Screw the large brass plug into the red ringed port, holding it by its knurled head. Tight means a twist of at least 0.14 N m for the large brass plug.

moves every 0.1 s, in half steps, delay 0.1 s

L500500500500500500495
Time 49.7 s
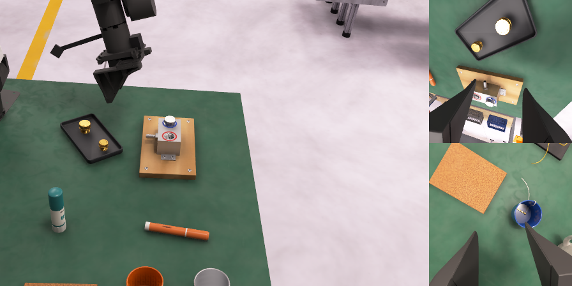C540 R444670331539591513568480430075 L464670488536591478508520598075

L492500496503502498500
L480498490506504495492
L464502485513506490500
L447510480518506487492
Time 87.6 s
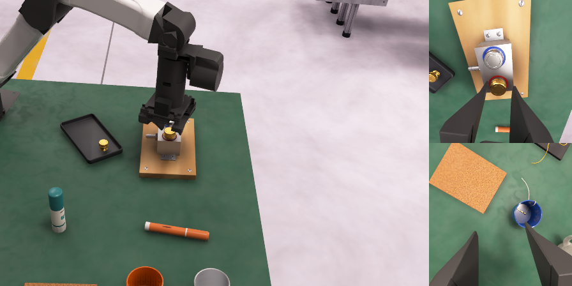C540 R444670331539591513568480430075 L497678470504599490600496498039

L502502499494374502500
L501502502494374502500
L503500500494374502500
L503502500494374502500
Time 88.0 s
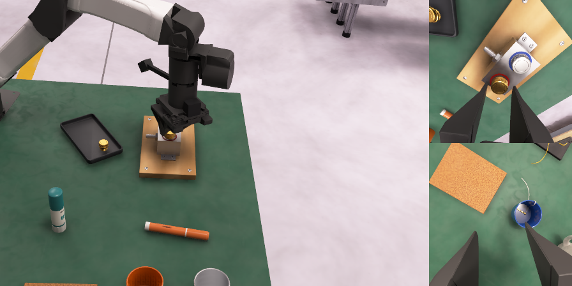C540 R444670331539591513568480430075 L497679469509599492576498564039

L503502500493374500500
L500502500494374502500
L500502500494374502500
L501498502493374500500
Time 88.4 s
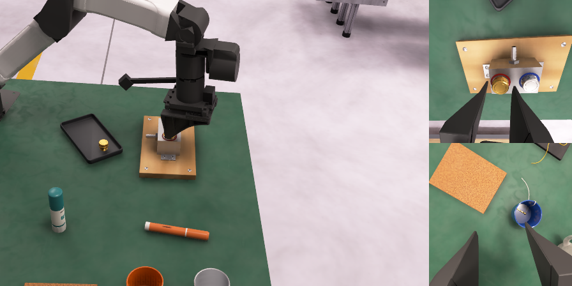C540 R444670331539591513568480430075 L497679469513599497505502600039

L501496502494374499500
L502494503494376499500
L504494502494374499500
L502494503494376499500
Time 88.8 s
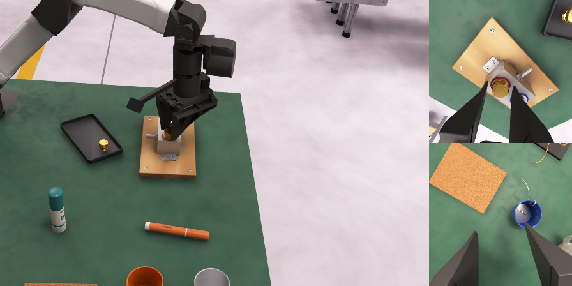C540 R444670331539591513568480430075 L497679469511599504430505572039

L501496502494376499500
L501498502494376499500
L502498503494398499500
L501496504497442500500
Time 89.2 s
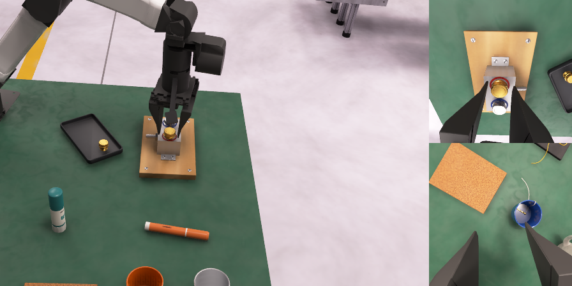C540 R444670331539591513568480430075 L497679469505600507401505490039

L501496502
hold
hold
L500496500499498498483
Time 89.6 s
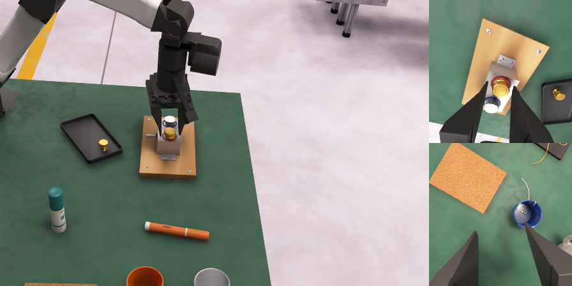C540 R444670331539591513568480430075 L497679469504600507404505474039

hold
L498496497
L498496497502502499494
L499496498
hold
L503496500500524497500
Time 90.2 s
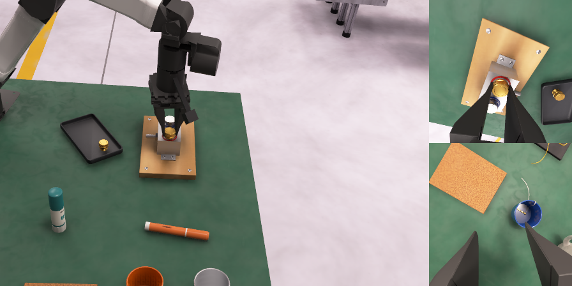C540 R444670331539591513568480430075 L497679469503600507404505474025

L506496501503568498500
L505496496505606496500
L505494494505626496500
L504494492505628496500
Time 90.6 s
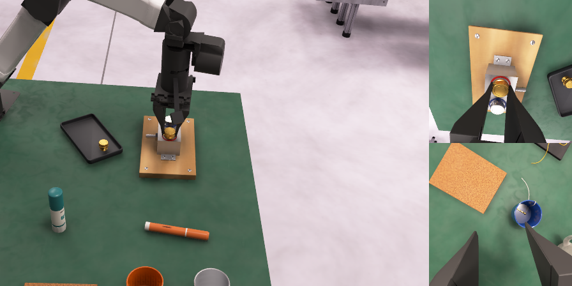C540 R444670331539591513568480430075 L497679469507600506402506520025

L505494496504626495500
L503494498504624495500
L503492498504626495500
L504492499505626496500
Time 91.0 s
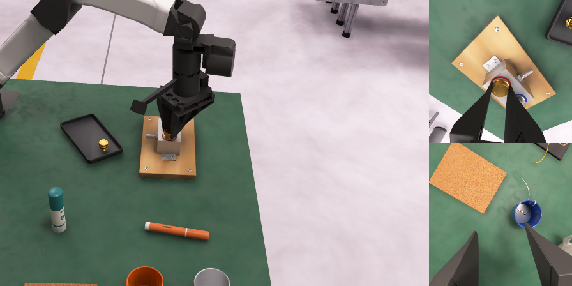C540 R444670331539591513568480430075 L496680469512599501448505585025

L503492500505626496500
L501492502504626495500
L500492503504626495500
L498492504505626496500
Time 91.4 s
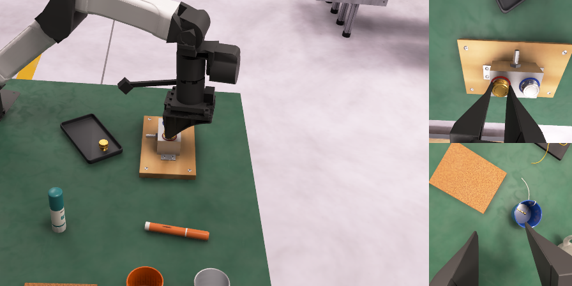C540 R444670331539591513568480430075 L496680468511599495527502596025

L499492506505626496500
L499492506503626498500
L500492503503626498500
L501492502505624496500
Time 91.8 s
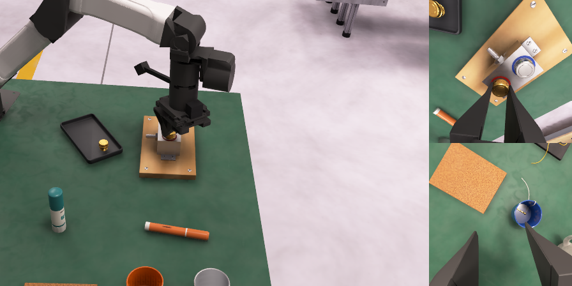C540 R444670331539591513568480430075 L496679469506599491589499546025

L504494505505624496500
L502494506505626496500
L503494508505626496500
L503494508505600496514
